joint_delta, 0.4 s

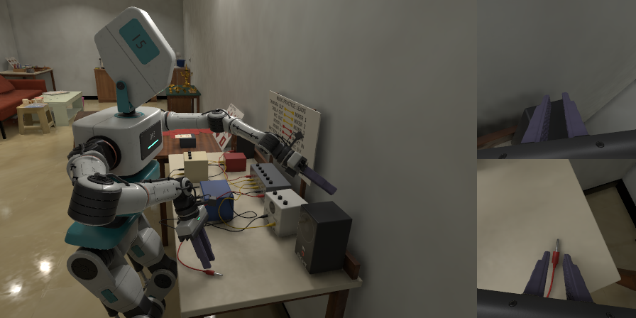R joints 105 59 -123 136 59 -70 92, 399 -245 54, 35 -6 -93, -16 -99 0, 26. L joints 97 -2 -101 48 58 -33 87, 780 -96 261, 82 -36 -44, -10 -85 51, 23. Torso joints 318. Base. Camera 538 -989 696, -7 93 -36, 100 9 4

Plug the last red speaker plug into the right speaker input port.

R439485483476429527528500 B500500500
